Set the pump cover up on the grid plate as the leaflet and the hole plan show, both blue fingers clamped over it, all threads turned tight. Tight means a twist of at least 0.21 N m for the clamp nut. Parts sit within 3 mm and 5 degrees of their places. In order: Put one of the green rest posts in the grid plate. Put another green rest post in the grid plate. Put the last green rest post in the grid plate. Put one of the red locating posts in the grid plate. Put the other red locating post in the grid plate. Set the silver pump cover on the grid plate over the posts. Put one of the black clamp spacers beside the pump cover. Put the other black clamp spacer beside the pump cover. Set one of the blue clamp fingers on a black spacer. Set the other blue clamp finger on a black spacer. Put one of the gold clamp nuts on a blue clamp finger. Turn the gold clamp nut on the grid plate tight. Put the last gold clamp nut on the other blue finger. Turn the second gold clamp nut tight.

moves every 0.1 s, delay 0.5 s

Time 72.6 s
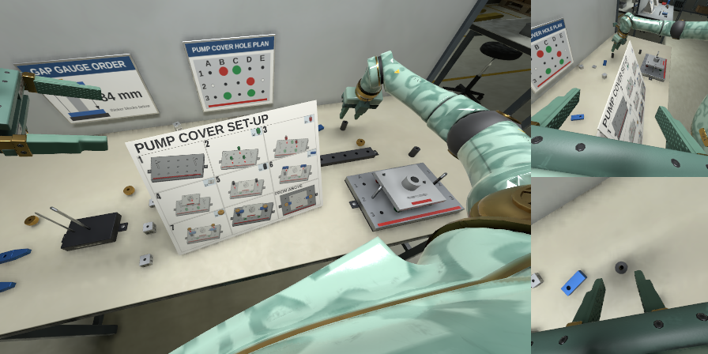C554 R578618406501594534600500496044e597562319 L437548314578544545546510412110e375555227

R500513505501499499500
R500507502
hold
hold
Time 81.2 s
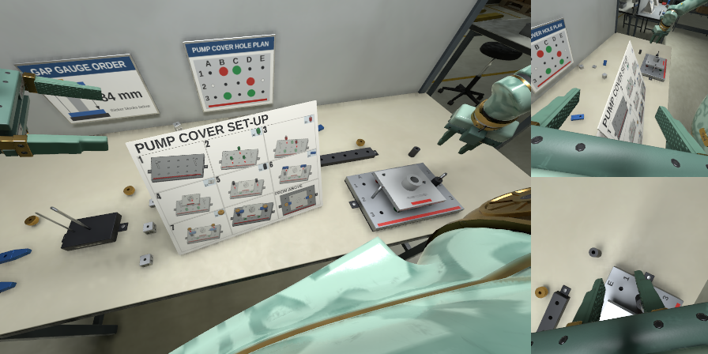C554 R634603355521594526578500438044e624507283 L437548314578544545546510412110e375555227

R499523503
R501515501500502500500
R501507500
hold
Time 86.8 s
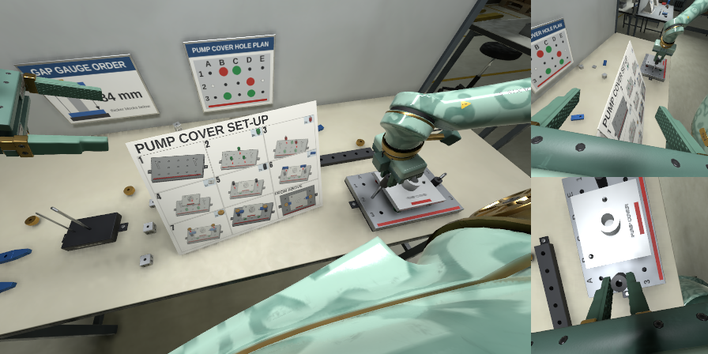C554 R581606326532594507523500403021e622523296 L437548314578544545546510412110e375555227

hold
hold
R501506500
R501513500
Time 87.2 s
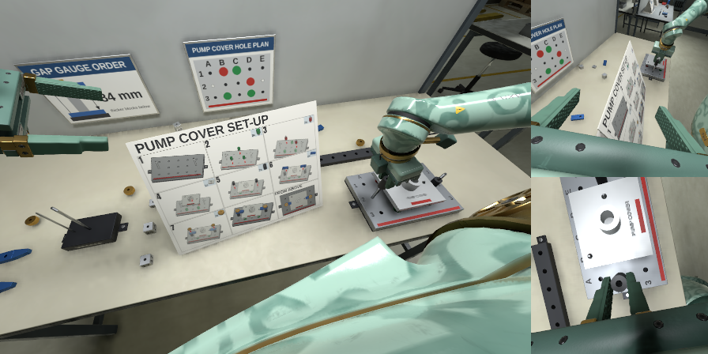C554 R580609327532594507523500403021e622525297 L437548314578544545546510412110e375555227

R500519500
R500522500
R501524500
R500520500
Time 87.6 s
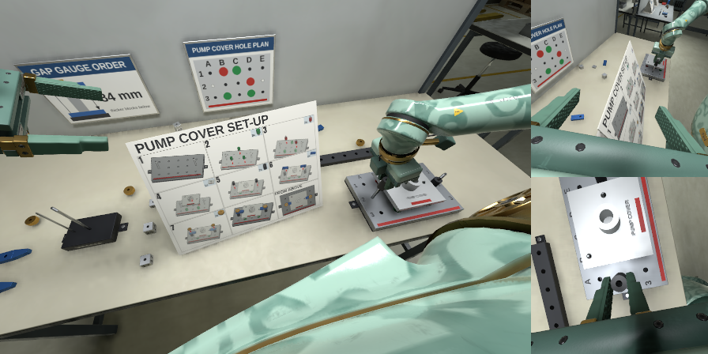C554 R580609327532594507523500403021e622525297 L437548314578544545546510412110e375555227

R501514500
R501508500
R501503500
hold
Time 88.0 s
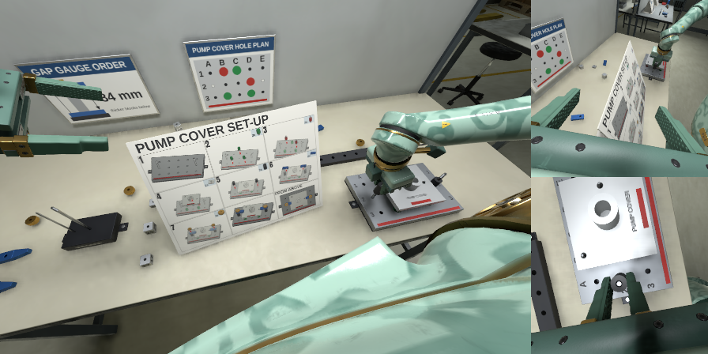C554 R581617327532594507523499403021e622532298 L437548314578544545546510412110e375555227

hold
R501500500500500499510
hold
hold
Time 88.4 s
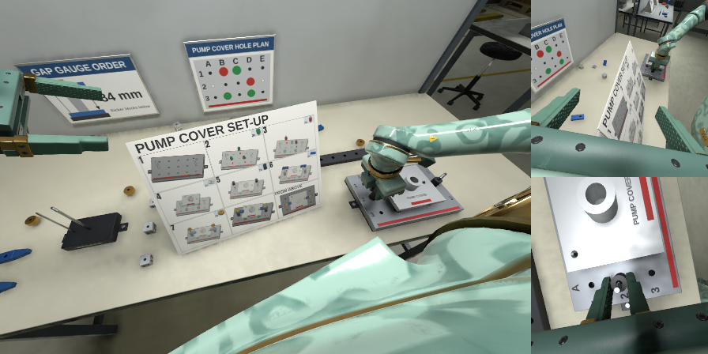C554 R581624327532594507523500403021e622538299 L437548314578544545546510412110e375555227

hold
R500498499
R500494499
R500487500
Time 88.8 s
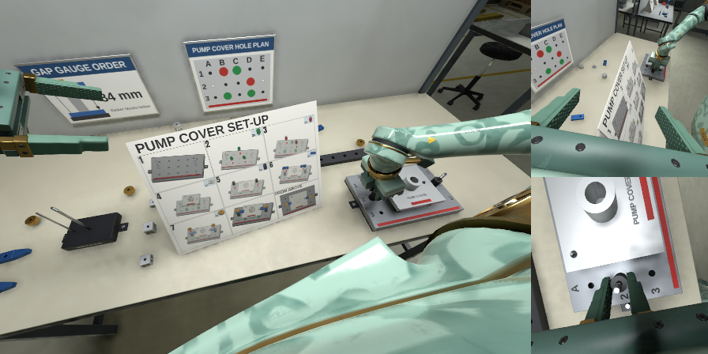C554 R581624327533594507523500403031e622538299 L437548314578544545546510412110e375555227

R500477500500496500500
R500468499500490500540
R498463501500482500540
R496464506500476500540
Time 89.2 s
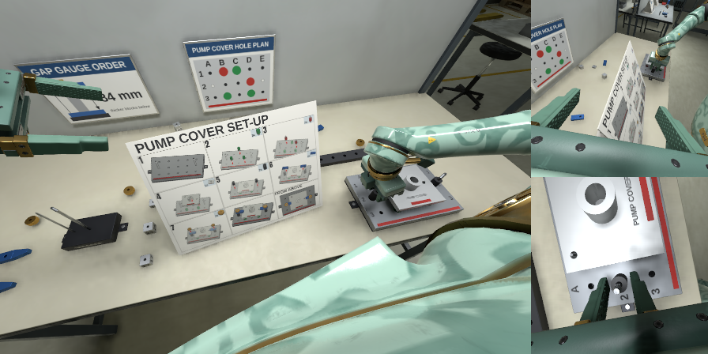C554 R581624327533594507523500403031e622538299 L437548314578544545546510412110e375555227

R491478525500473500500
R487492544500472500500
R484500554500472500500e499531513
R483500555501472500500e500552510 Le500501500
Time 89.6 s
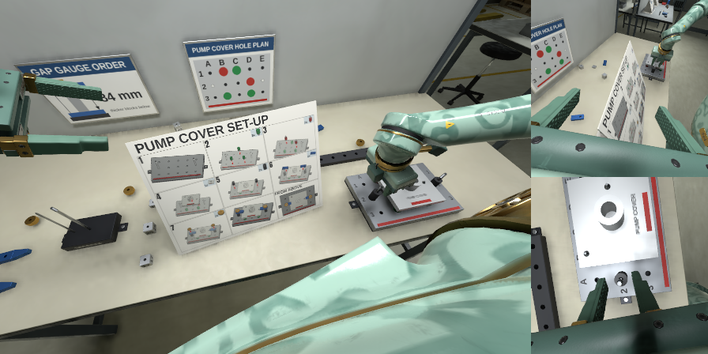C554 R581613327532594511533500406051e622529298 L437548314578544545546510412110e375555227

R485500552501473500500e498576505
R486500549501475500500
R483500550501474500500
R481500553501473500500
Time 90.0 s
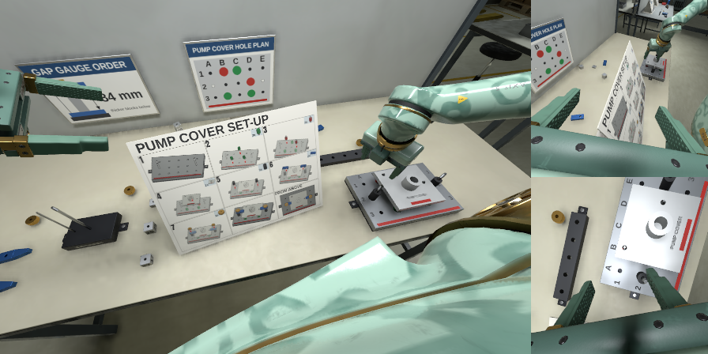C554 R577605337526594521564499423076e622522297 L437548314578544545546510412110e375555227

R480499554501472500500e475521523
R481499553502472500500
R482501552502472500500
R482506551501472500500e468509526
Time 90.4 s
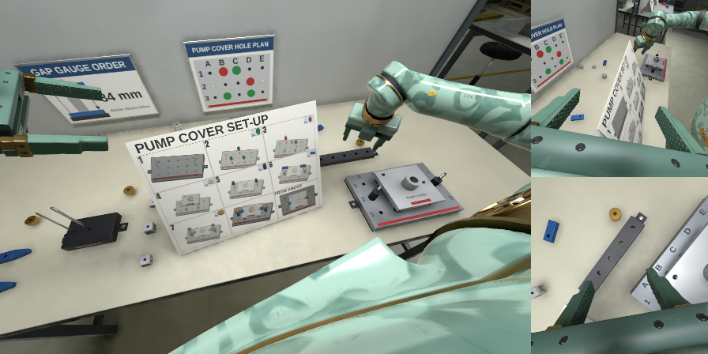C554 R569605362514594530591499458076e619549301 L437548314578544545546510412110e375555227

R483515547501473500500e468506524
R485523540502474500500
R488528528502477500500
R492529516501482500500
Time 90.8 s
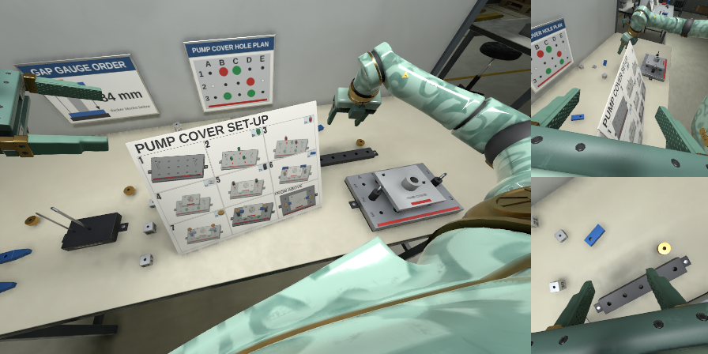C554 R562605384501594533600500498076e609560310 L437548314578544545546510412110e375555227

R495525508501488500500
R497518504501493500500
R499510501
hold
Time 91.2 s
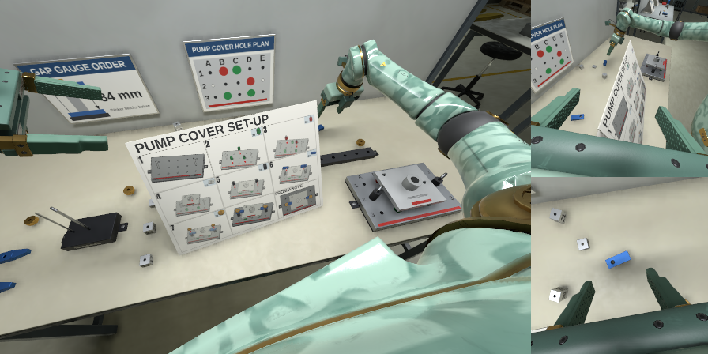C554 R555612403488594531593500537076e595563320 L437548314578544545546510412110e375555227

R500501499
hold
hold
R500506501
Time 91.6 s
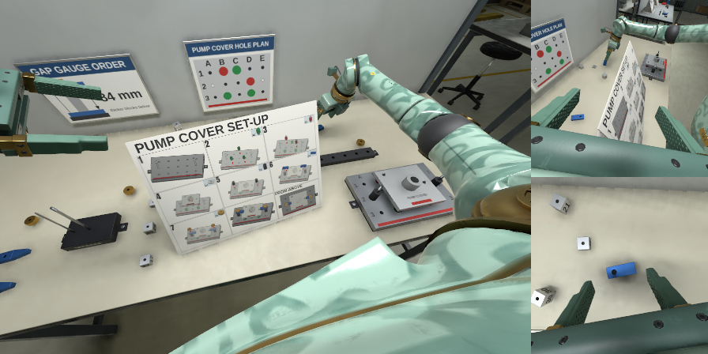C554 R553622406483594529586500551076e588566323 L437548314578544545546510412110e375555227

R499515502
R498522503
R497524505
R498519505
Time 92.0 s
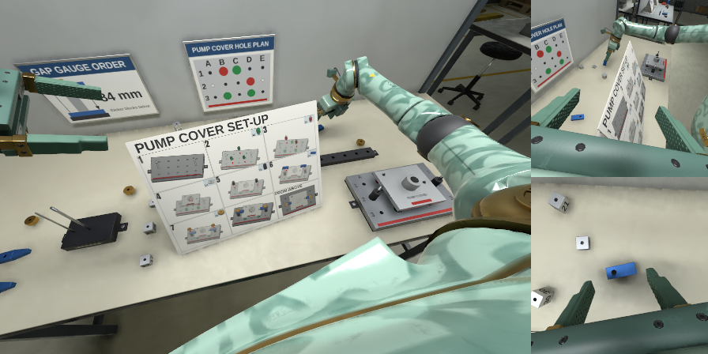C554 R553622406483594529586500551076e587567323 L437548314578544545546510412110e375555227

R498512503
R499506501
hold
hold
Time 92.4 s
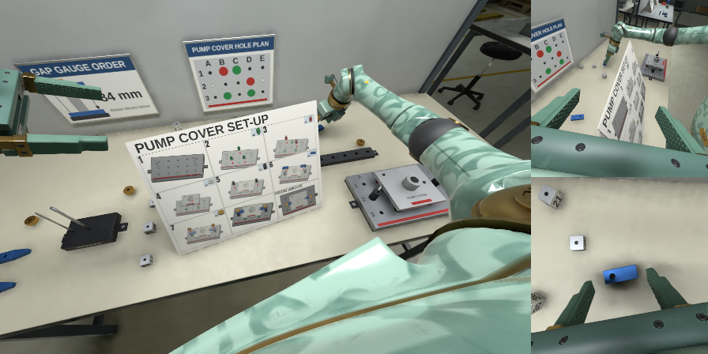C554 R553629407483594529586500551076e584569323 L437548314578544545546510412110e375555227

R500499500500500500460
R500499500500500500460
R500499500500500500460
R500499499500500500490
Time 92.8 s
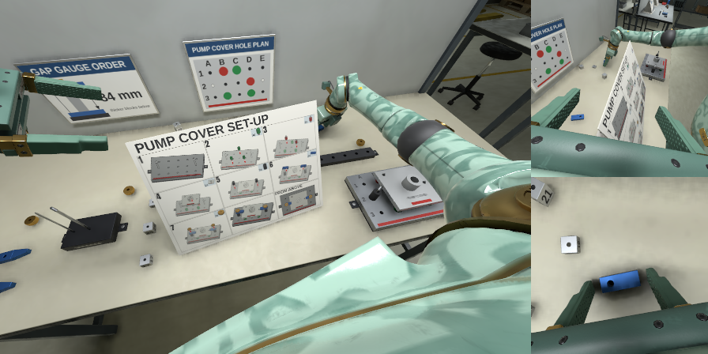C554 R552634408483594529586500551076e580571324 L437548314578544545546510412110e375555227

R500499499500500500490
R501499500500500500490
hold
hold
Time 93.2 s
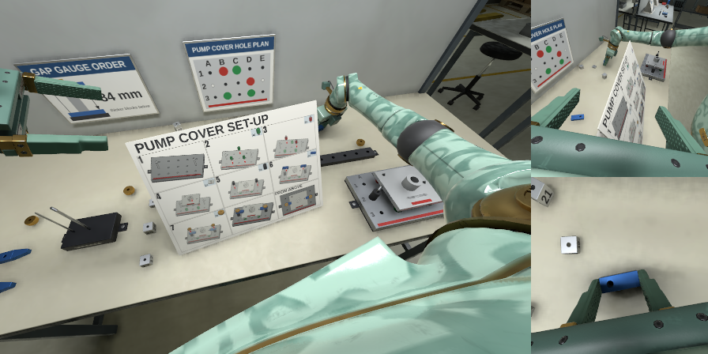C554 R552634408483594529586500551053e580571324 L437548314578544545546510412110e375555227

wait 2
R500500499
R500499499
R500495500
R501489499
R504484491500501500500
R507481481500502501500
R512481468500503501500
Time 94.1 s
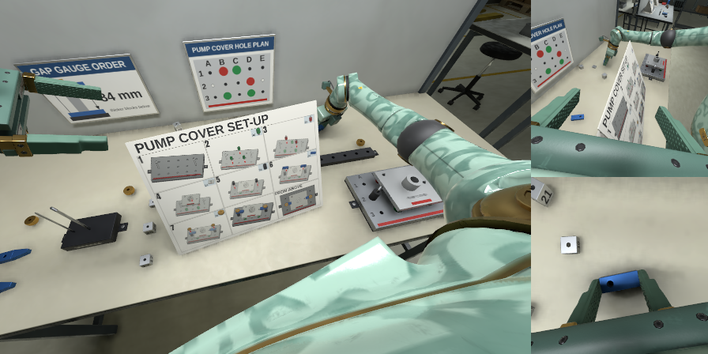C554 R552634408483594529586500551053e580571324 L437548314578544545546510412110e375555227

R516483458500504501500e547494472
R518485452499505500500
R519486451499505500500
R519487452499505501500
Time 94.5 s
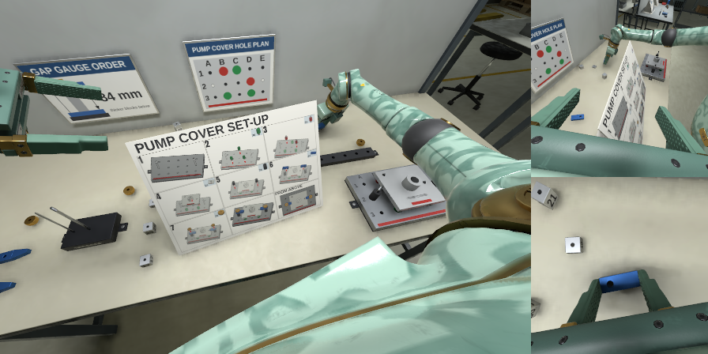C554 R553630407484594529586499551053e584569323 L437548314578544545546510412110e375555227

R519487452499505501500
R519486452499505500500
R518486452499505500500
R516486452498505500500e507407490
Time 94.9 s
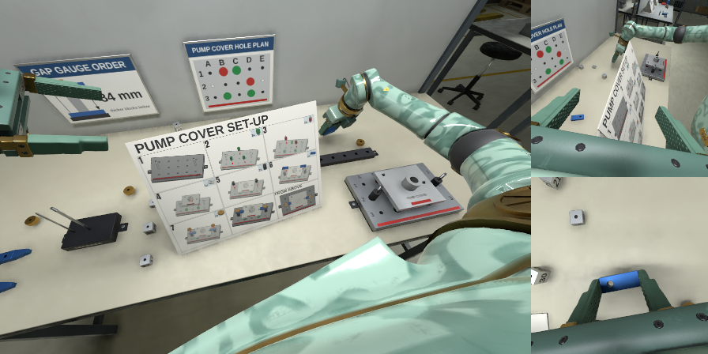C554 R559623392485594531589499545053e603567312 L437548314578544545546510412110e375555227

R516486451498505500500e498417487
R518486451499505501500
R519486451499506501500
R518488453499506500500
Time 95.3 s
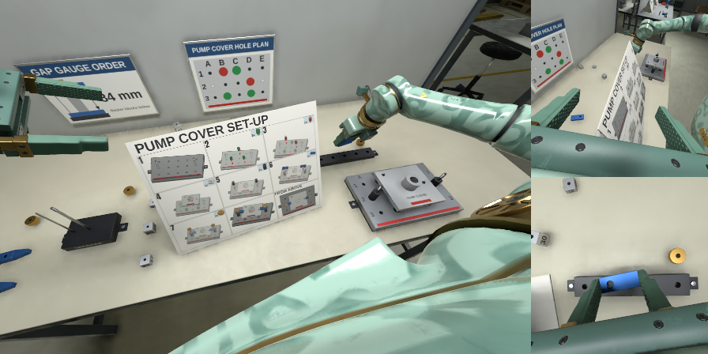C554 R567617372487594533592499538053e620549301 L437548314578544545546510412110e375556227

R516491456499505500500
R514496463499504500500
R511501470500503500500
R507505480500502500500
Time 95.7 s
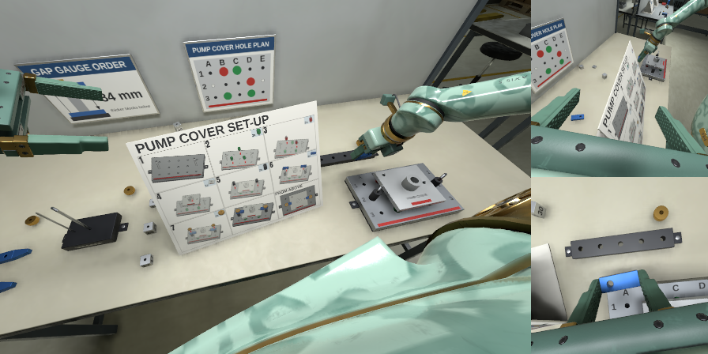C554 R574611351490594533595499532053e621514294 L437548314578544545546510412110e375555227

R504507490
R501506496
hold
R500500499
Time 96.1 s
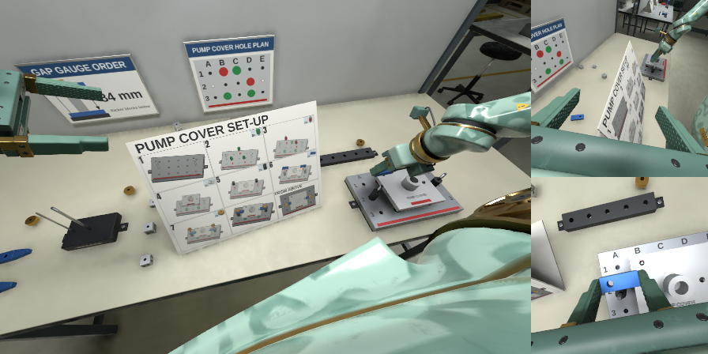C554 R581607333492594533597500525053e621501283 L437548314578544545546510412110e375556227

hold
hold
R501501500
R501502499499501500500
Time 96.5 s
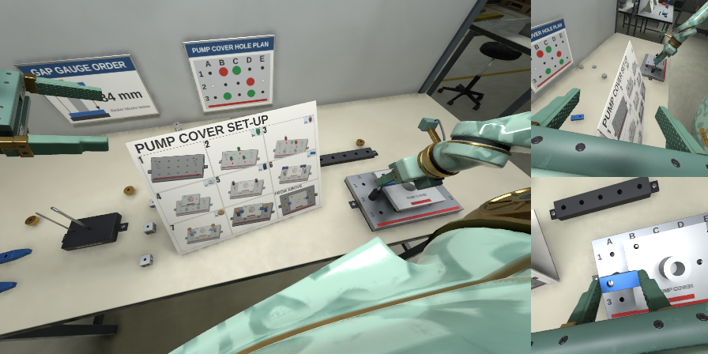C554 R583609328492594533597500523053e622502279 L437548314578544545546510412110e375555227

R501503499
R501504499
R500505499
R500505500
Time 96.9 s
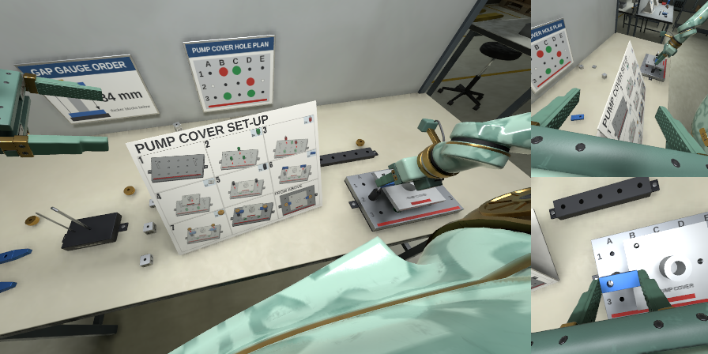C554 R583609328492594533597500523053e622502279 L437548314578544545546510412110e375555227

R500504500
R500502500
hold
hold
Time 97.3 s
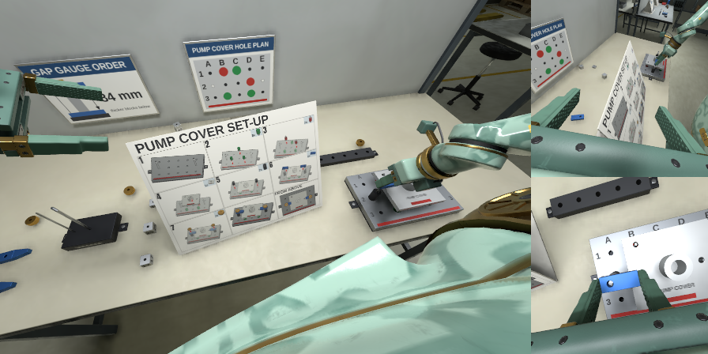C554 R583611327493594532598500522053e623503280 L437548314578544545546510412110e375555227

R500504499
R500508499
R500511500
R500511500
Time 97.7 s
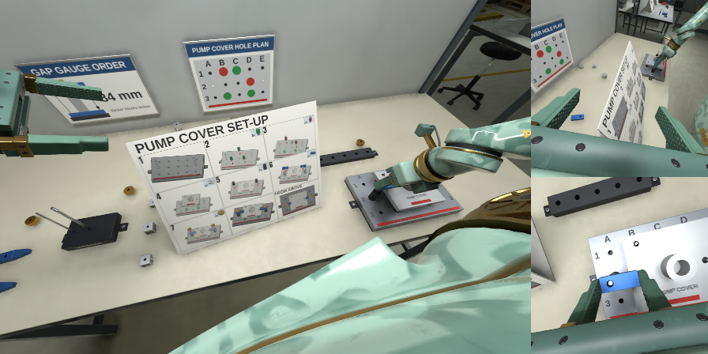C554 R583613327493594532598500522053e623505281 L437548314578544545546510412110e375555227

R500508500
R500505500
hold
hold
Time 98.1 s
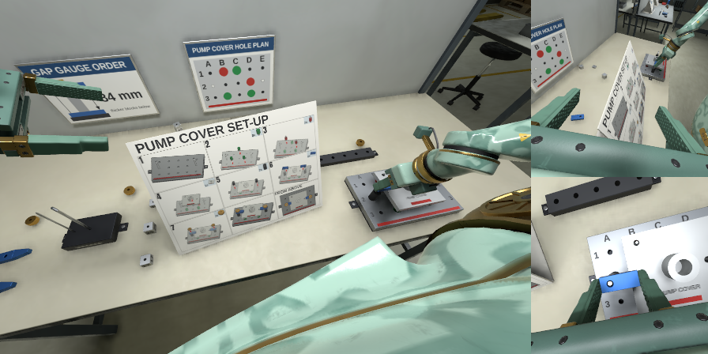C554 R583615327493594532598500522053e624507281 L437548314578544545546510412110e375555227

hold
R500500499500500500511
hold
hold
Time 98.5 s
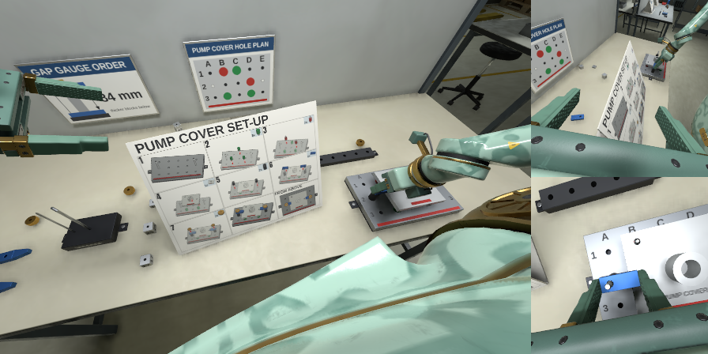C554 R583618327493594532598500522053e625511283 L437548314578544545546510412110e375555227

R500499500
R500496500
R500491500
R499483503
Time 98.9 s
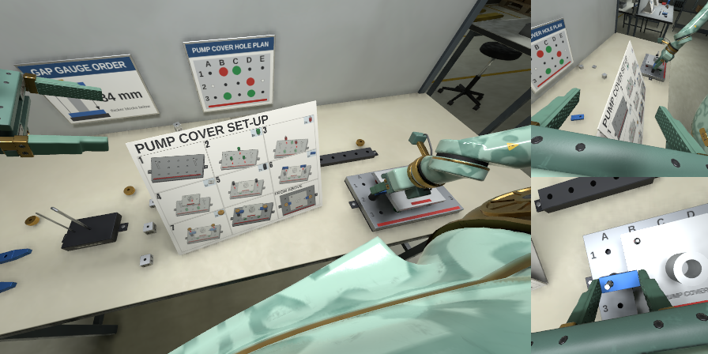C554 R583619327493594532598500522064e625511283 L437548314578544545546510412110e375555227

R497475511501502500500
R493469520501503500500e491480500
R490463529502504500500e489480503
R488461535502505501500e490484505
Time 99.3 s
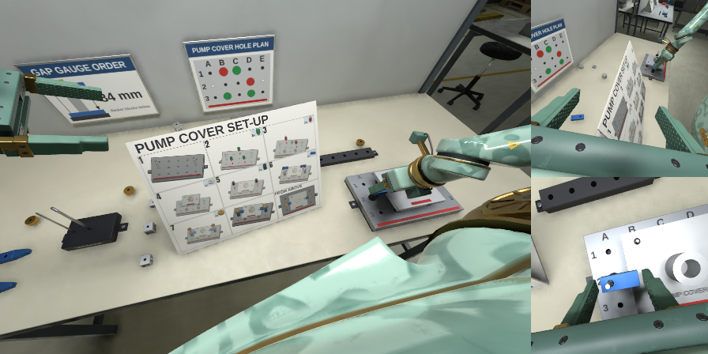C554 R583618327493594532598500522064e625511283 L437548314578544545546510412110e375555227

R487461537502506501500e492490507
R487463536502505501500
R489467532502505500500
R491474526502504500500
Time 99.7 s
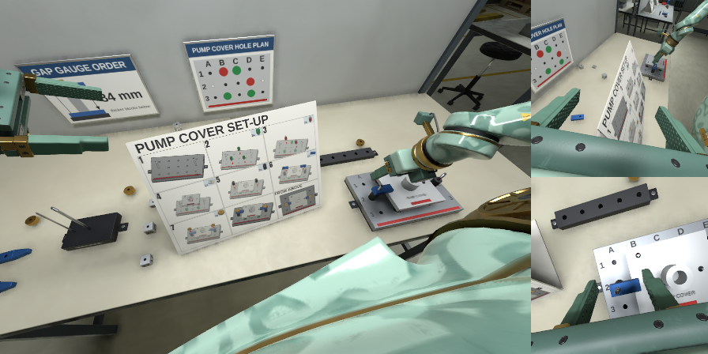C554 R581606334494594534598500519064e622504282 L437548314578544545546510412110e375555227

R493479520502503500500
R496486513
R498493506501501501500
hold
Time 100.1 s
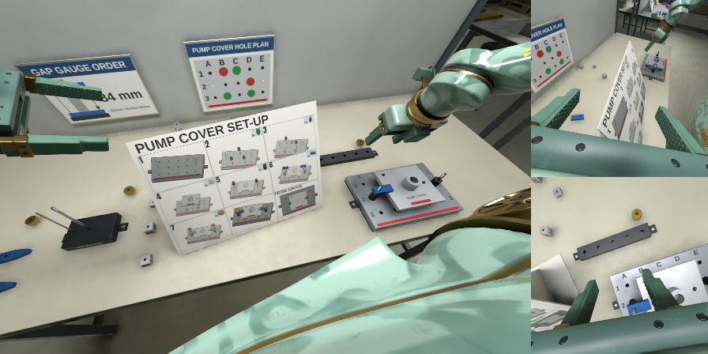C554 R575590349496593537599500511064e619499284 L437548314578544545546510412110e375555227

hold
hold
B500501498
B500504492
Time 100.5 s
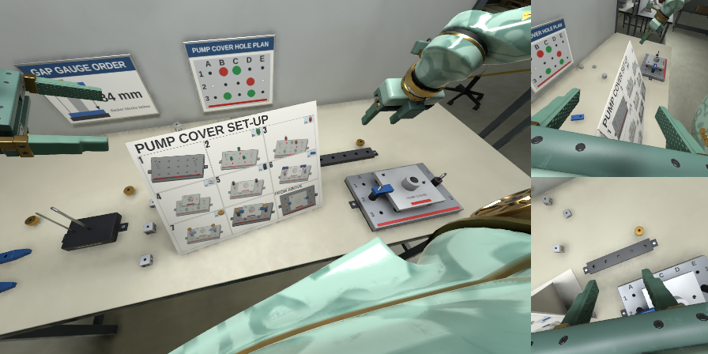C554 R573583357498592538600500507064e617498288 L437548314578544545546510412110e375555227

B499508482
B498513473
B498517464
B498521455
B498524448
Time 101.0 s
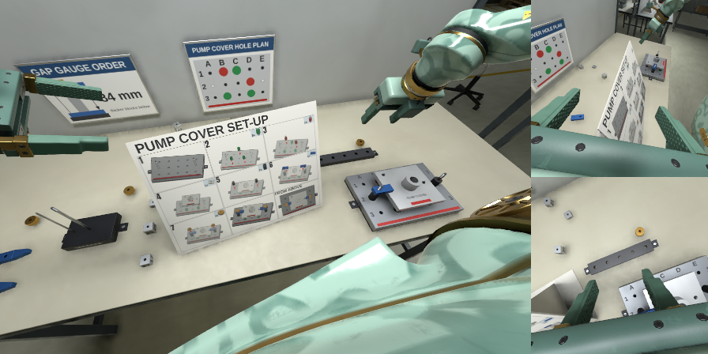C554 R572583357497592539600500507064e617499287 L437548314578544545546510412110e375555227

B497528441
B497531434
B497533428
B497535424
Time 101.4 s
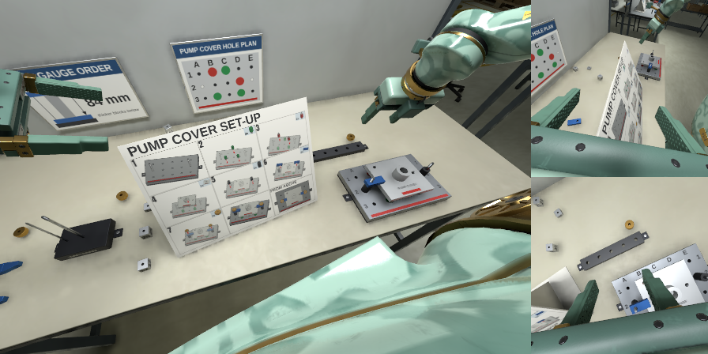C554 R572583357497592539600500507064e617499287 L437548314578544545546510412110e375555227

R500500500 B497537422
B497539418
B497539417
B497538418
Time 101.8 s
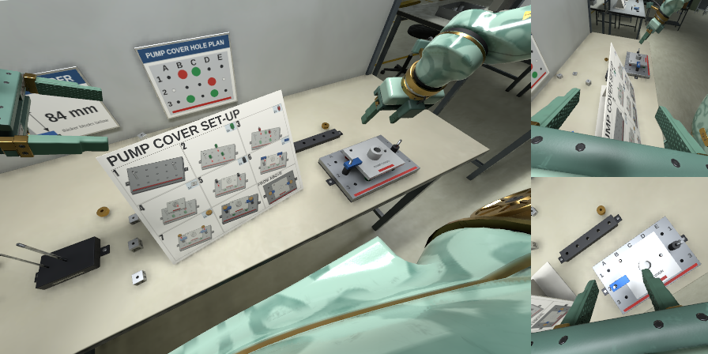C554 R572583357497592539600500507064e617499287 L437548314578544545546510412110e375555227

B497538419
B497537421
B498535425
B498533429
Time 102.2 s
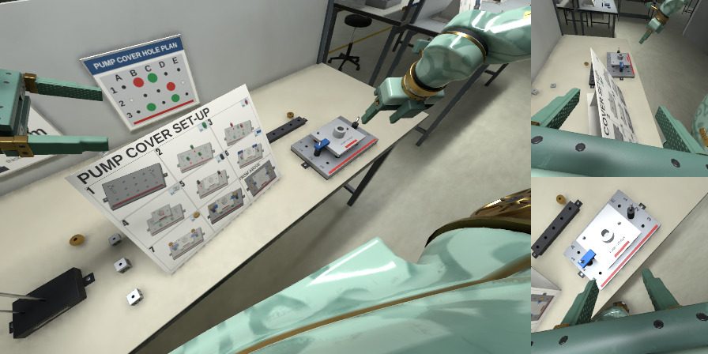C554 R572583357497592539600500507064e617499287 L437548314578544545546510412110e375555227

B497531434
B497528441
B497525448
B498521455
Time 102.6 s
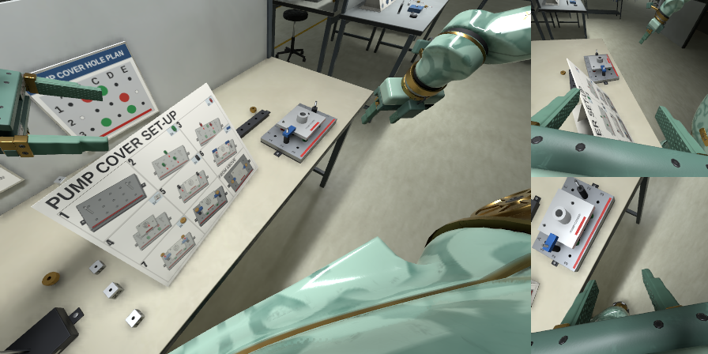C554 R572583357497592539600500507064e617499287 L437548314578544545546510412110e375555227

B498517464
B499512473
B499508482
hold
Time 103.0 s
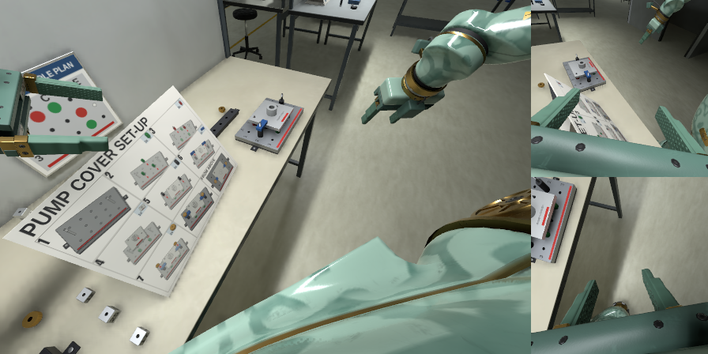C554 R572583357497592539600500507064e617499287 L437548314578544545546510412110e375555227

hold
hold
L490501497498496501466
L477502493495492502500
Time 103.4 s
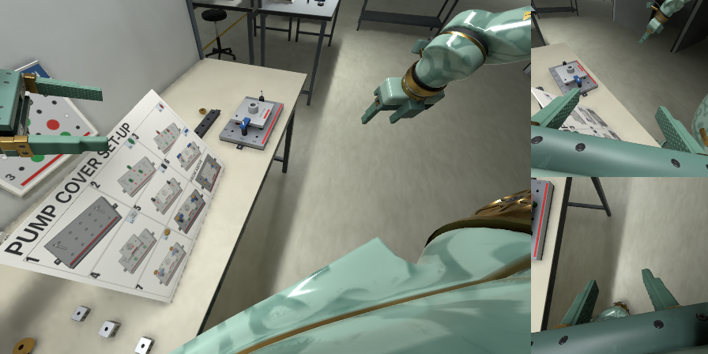C554 R572583357497592539600500507064e617499288 L437548314578544545546510412110e375555227

L465503488493488502500
L456505486491484503500
L450506484489482504500
L447506482488481504500
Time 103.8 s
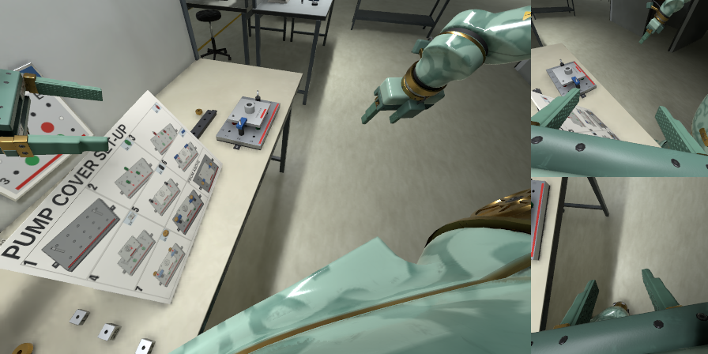C554 R572583357497592539600500507064e617499287 L437548314578544545546510412110e375555227

L445508482487481504500
L447512482488481504500
L452523484488480504500
L459536487487480504500
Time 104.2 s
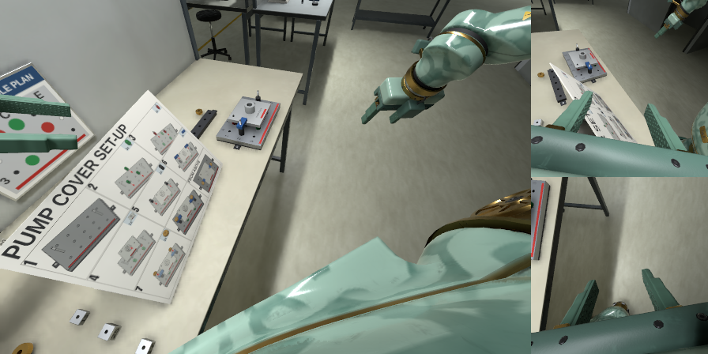C554 R572583357497592539600500507064e617499287 L423550309568551553560503420076e372552217

L469546491487481504500
L476551494488481505500
L483555495488480505500
L488556496488480504500
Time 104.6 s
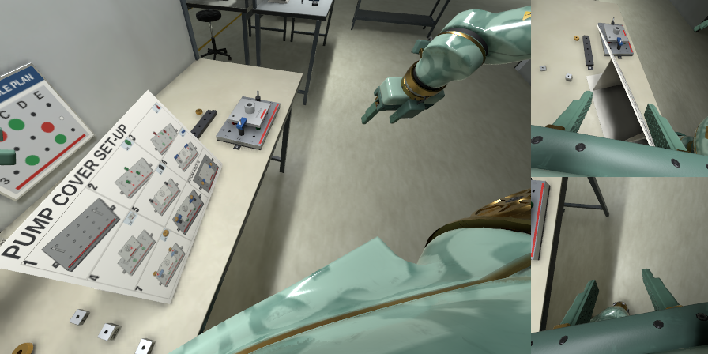C554 R572583357497592539600500507064e617499287 L400554302549564559580494441076e369546203

L491556497488481504500
L493556498487481505500
L495554498488481505500
L497551499489482504500
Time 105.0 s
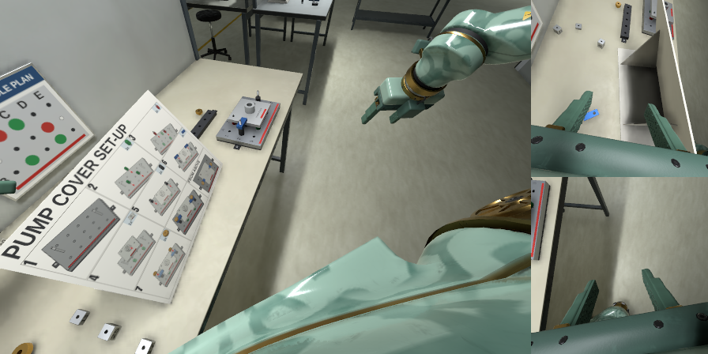C554 R572583357497592539600500507064e617499287 L386572297527577557594490468076e370546196

L498543499490485504500
L499535499492488503500
L499524499495492502500
L500516499498496501500
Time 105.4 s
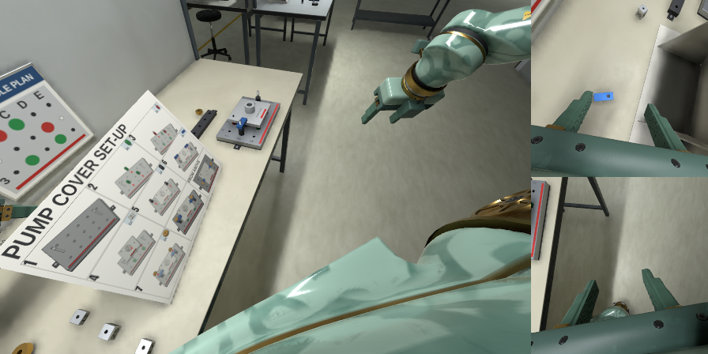C554 R572583357497592539600500507064e617499287 L381593296510587549600492494076e370551199

L501508499
hold
hold
hold
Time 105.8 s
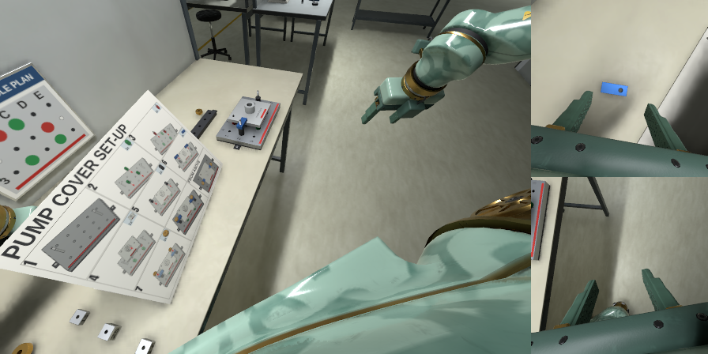C554 R572583357497592539600500507064e617499287 L380615295494594534598498522076e372558206

hold
hold
L498505502
L497511504
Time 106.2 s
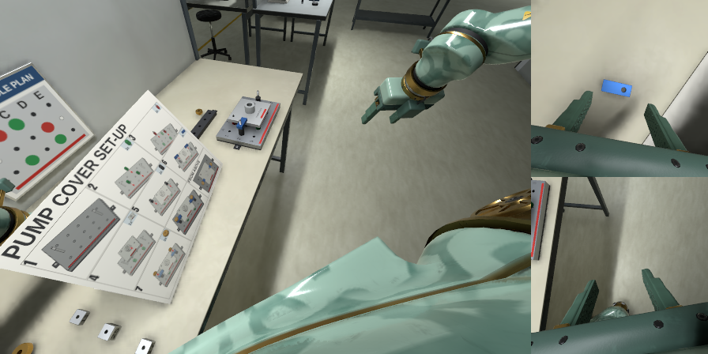C554 R572583357497592539600500507064e617499287 L380620295492594532597500525076e373560207

L496519505
L495523507500501501500
L496522507
L497517506
L498512503
L499507502
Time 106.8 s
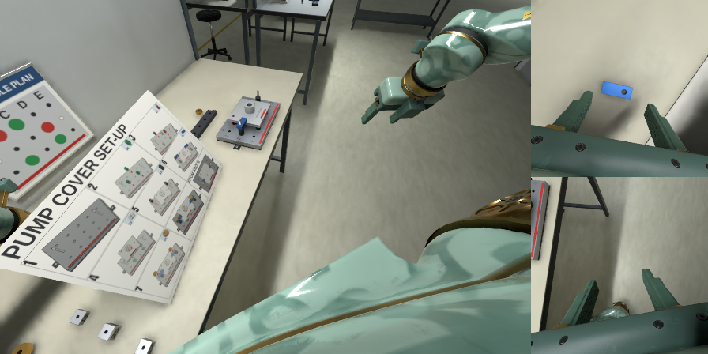C554 R572583357497592539600500507064e617499287 L379622296492594532597500525076e373561208

L500503501
hold
hold
L500499500500500500460
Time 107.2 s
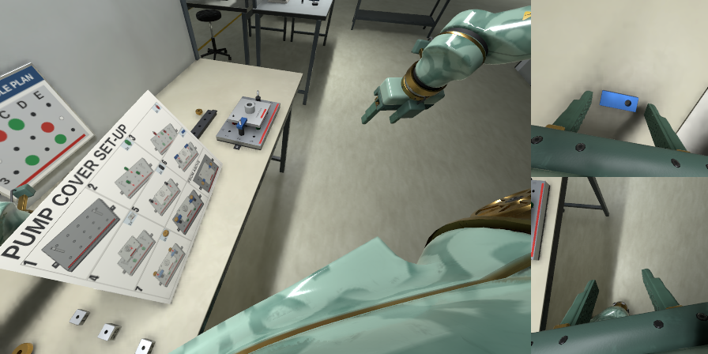C554 R572583357497592539600500507064e617499287 L377631299492594532597500524076e375566211

L500499500500500500460
L500500500500500500460
L500500500500500500490
L500500499500500500490
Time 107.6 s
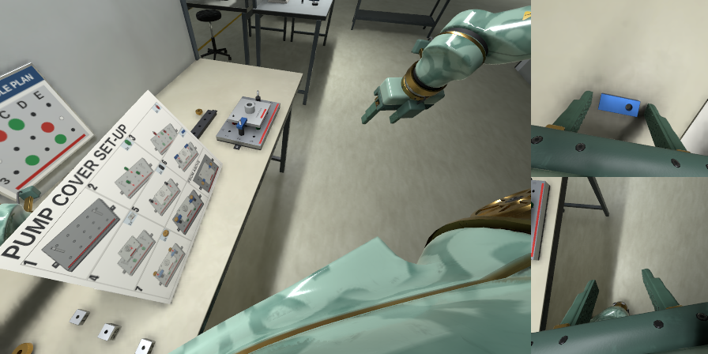C554 R572583357497592539600500507064e617499287 L377633300492594532597500525076e375567212

L500500499500500500490
hold
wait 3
L500494500
L500487500
